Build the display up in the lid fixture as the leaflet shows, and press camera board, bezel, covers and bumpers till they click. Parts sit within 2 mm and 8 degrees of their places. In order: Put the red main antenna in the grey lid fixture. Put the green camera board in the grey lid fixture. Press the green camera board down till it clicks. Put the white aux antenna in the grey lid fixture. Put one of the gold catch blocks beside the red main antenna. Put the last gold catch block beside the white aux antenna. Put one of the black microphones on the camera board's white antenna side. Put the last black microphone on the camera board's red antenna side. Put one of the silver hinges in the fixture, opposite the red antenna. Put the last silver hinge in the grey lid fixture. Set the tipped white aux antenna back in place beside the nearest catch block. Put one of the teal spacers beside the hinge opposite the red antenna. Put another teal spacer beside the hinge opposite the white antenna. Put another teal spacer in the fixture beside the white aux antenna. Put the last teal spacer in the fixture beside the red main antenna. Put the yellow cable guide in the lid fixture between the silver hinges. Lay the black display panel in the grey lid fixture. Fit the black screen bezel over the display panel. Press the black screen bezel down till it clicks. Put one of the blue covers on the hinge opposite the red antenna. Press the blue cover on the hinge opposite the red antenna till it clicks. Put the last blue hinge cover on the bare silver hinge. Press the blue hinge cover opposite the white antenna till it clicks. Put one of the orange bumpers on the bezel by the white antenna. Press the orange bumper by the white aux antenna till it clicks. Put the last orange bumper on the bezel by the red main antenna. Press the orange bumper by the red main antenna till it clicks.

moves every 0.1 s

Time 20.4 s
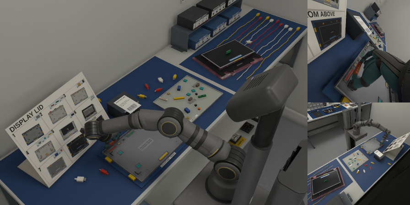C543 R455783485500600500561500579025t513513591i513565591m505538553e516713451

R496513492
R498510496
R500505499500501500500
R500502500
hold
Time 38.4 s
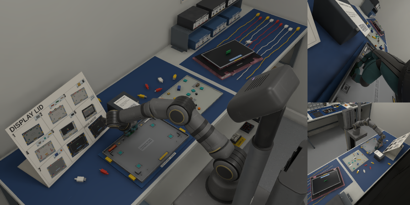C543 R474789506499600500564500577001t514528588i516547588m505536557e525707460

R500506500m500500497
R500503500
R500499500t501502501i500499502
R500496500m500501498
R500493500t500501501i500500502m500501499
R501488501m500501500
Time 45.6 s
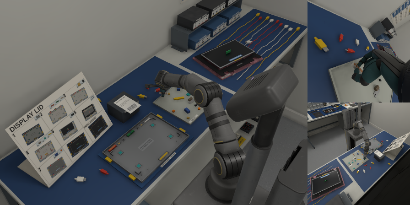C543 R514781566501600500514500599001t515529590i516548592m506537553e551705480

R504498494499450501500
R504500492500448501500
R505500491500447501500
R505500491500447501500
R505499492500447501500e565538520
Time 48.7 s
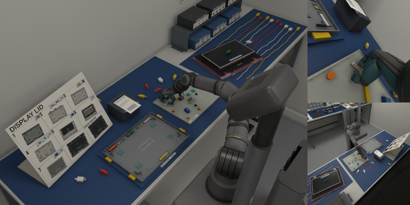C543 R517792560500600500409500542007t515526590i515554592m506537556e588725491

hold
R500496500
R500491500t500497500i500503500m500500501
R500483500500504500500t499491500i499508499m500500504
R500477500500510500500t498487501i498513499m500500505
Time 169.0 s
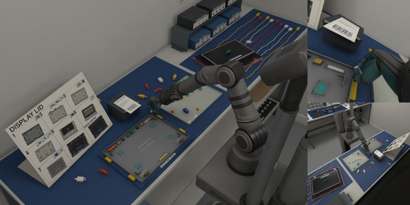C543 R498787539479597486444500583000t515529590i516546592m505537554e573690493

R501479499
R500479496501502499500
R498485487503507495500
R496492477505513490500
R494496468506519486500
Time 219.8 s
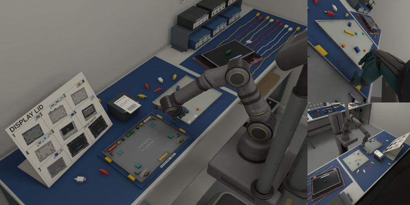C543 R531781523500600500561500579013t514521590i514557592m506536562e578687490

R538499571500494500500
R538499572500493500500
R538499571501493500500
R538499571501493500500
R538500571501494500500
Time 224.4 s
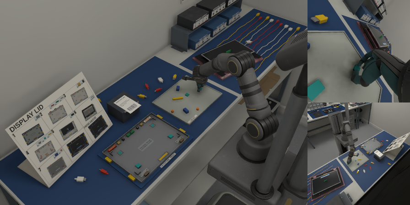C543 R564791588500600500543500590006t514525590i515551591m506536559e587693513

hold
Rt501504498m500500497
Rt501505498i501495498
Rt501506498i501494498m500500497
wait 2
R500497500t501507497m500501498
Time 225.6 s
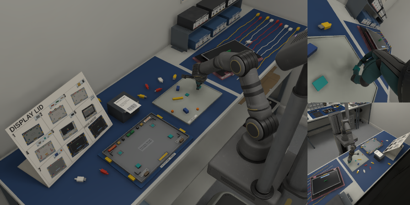C543 R561785585500600500537500593006t515525590i515551592m506537553e589690509

R456484454500475500500
R450491448500472500500
R447497444499470500500
R446499443499469500500e501492483
R446500443499469500500e500494486
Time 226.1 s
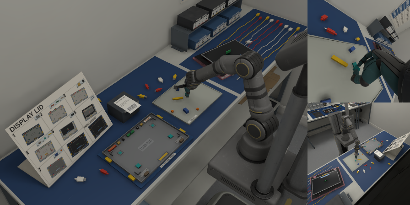C543 R541781564500600500499500600006t515525590i515551592m506537553e590684498

R446500444500469500500e498496489
R445500443500469500500
R445500443500469500500
R445500443499469501500
R447500444499470501500
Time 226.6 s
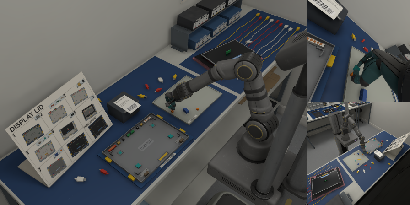C543 R518781540501600501456499590006t515525590i515551592m506537553e588683494

R449501447499471500500
R454502452500474500500
R463507462499479500500
R475511474499485501500
R487512486
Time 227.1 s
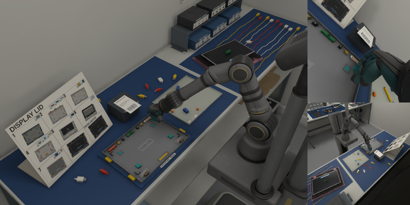C543 R501783521501600500428500569006t515525590i515551592m506537553e581686494

R494510494
R499506499
R500503501500500500500
hold
hold
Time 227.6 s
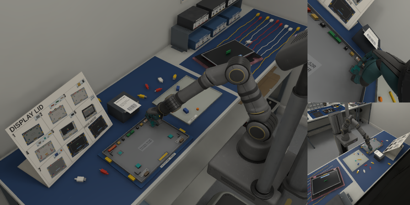C543 R499786519500600500426500567006t515525590i515551592m506537553e579687494

Ri501493496
hold
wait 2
R501499501
hold
hold
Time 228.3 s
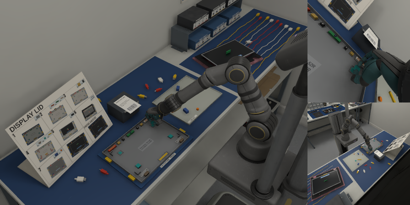C543 R499786519500600500426500567006t515525591i515551592m506537553e579687494

hold
R499502501
R499505501
R499508501
R500509501
hold
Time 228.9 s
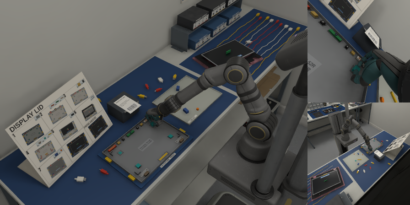C543 R499788520500600500426500567006t515525591i515551592m506537553e578688495

R500503500
hold
Rt499506498
R500500501
hold
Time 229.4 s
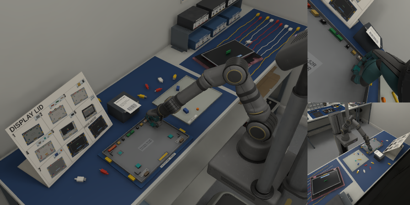C543 R499789519500600500426500567007t514525591i515551592m506537553e578689495

R500501501
R500503501
Rt501504499i501497499
Rt501500500i500500501
R501502501t500499500i500501500
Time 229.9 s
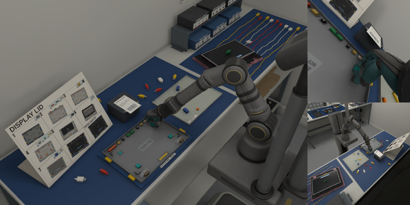C543 R499789520500600500426500567007t514524591i515551592m506537553e577689495

Rt500498500i500502500
Rt499497500i499503499
Rt499496500i499504500
Rt499496500i499504500
Rt500497500i500504500m500500501
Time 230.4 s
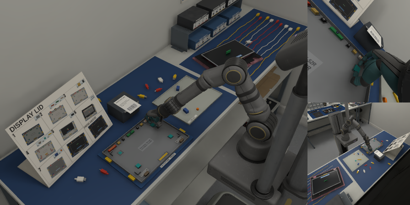C543 R499790520500600500426500567013t513520591i514555592m506537553e577689495

Rt501501500i500502500m500499505
Rm500499506
Rm500499506
Rm500500505
hold
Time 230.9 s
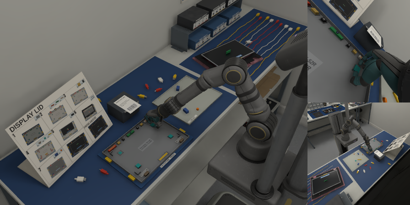C543 R499790520500600500426500567012t514521591i515557592m506536559e577689495

hold
R500495501
R501490501i500501500
R505483506
R511479514500499500500
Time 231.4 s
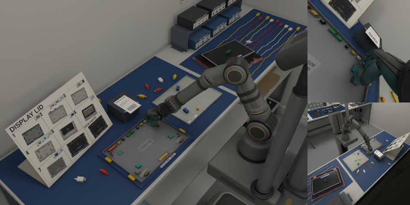C543 R499787520500600500426500567012t514521591i514557592m506536562e578688495

R523479528500498500500
R534483541500497500500
R544489552500497500500
R549495559500497500500
R552498562500497500500
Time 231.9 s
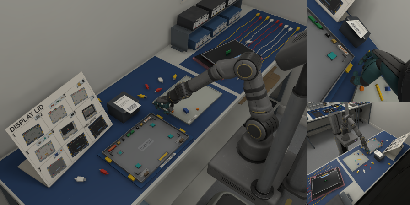C543 R513781536500600500423500564013t514521591i514558592m506536562e590684497

R552500564500497500500
R553500564500497500500
R553499564500497500500e555516543
R553499562500497500500e559522542
R550499559e558526537
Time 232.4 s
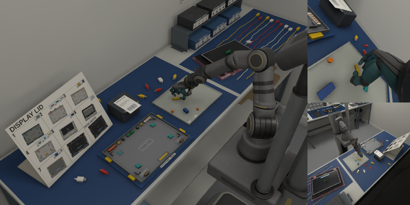C543 R534781562500600500421500561013t514521591i514558592m506536562e608688513

R541503549501498500500e545526529
R530507536501498500500e531522521
R517510521e516515513
R508510509e505508507
R502507503500500500500e500503503
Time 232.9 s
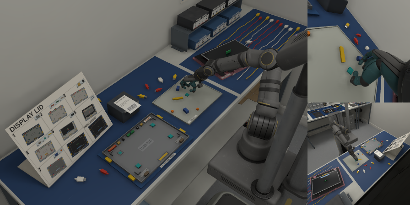C543 R545784576500600500419500559013t514521591i514558592m506536562e621696521

Re498501501
hold
hold
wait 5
R499504499
R499508499
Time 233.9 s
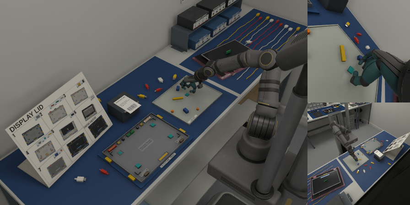C543 R545785576500600500419500559013t514521591i514558592m506536562e620696522

R498512498
R498514499
R498514499
R499513499
hold
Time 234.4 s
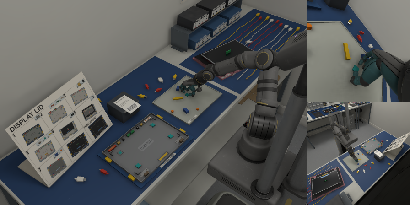C543 R545790576500600500419500559013t514521591i514558592m506536562e617697523

hold
hold
Rt500503500i500497500
Rt500505500i500495500
hold
Ri500495500
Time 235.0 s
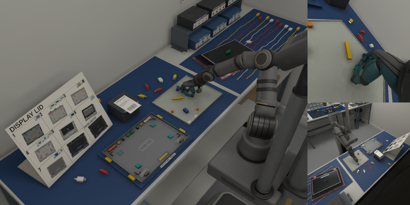C543 R545791576500600500419500559007t514525591i515554592m506536562e617697523

Ri500495500
Rt500497499i500499499
Rt500500498i500498498
Rt501502498i501498498m500500498
Rt501504499i501496499m500500497
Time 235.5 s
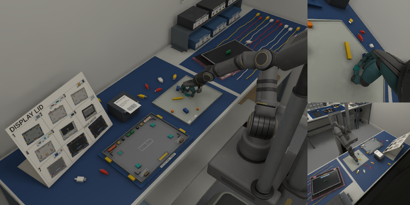C543 R545791576500600500419500559006t514525590i515551591m506536561e617697523

Rt501504499i501495499
Rt500505498m500500497
Rt501506498i501494498m500500497
hold
Rm500500497
Rt500507497
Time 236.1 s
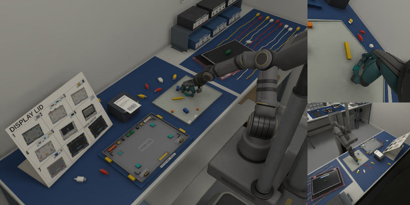C543 R545791576500600500419500559006t515525591i516551592m506537556e617697523

hold
Rm500501498
hold
hold
R500497500
R499492499
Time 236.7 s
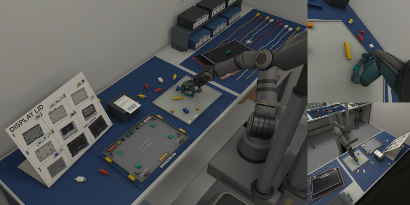C543 R545791576500600500419500559006t514525591i516551592m506538553e617697523

R495483495
R488477487
R476475473i501493496m500500499
R465478460500501500500
R455486448
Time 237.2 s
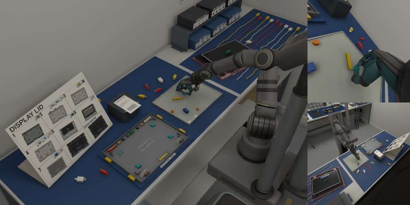C543 R539783568500600500419500559006t514525591i516551592m506538553e613691517

R450493442500502500500
R448497438
R447498438500502500500
R446498437500502500500e459494466
R445499437500502500500
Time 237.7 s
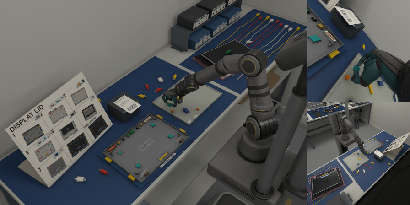C543 R518781543500600500421500561006t514525591i516551592m506538552e593684501

R445499436500502500500
R445500437500502501500
R446500436
R447500437500502501500
R447500437
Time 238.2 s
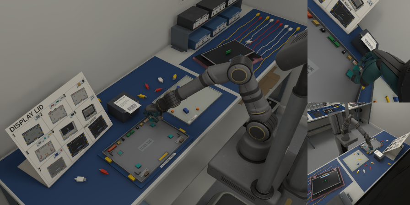C543 R496781517500600500423500563006t514525591i516551592m506538552e580687493

R447499437500502500500
R447500437499502500500e462525490
R447499438e461530487
R450501440499502501500e461533484
R454502445
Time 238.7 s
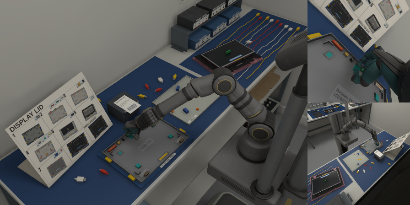C543 R474781491500600500424500566006t514525591i516551592m506538552e564698488

R463506456500501501500
R474510469500501500500
R485511483
R494510493t502506497
R498506499500500501500
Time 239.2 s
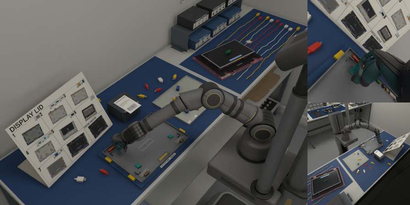C543 R463785477501600500425501567006t514525591i516551592m506538552e555708482

hold
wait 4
R501499501
hold
R502499502
hold
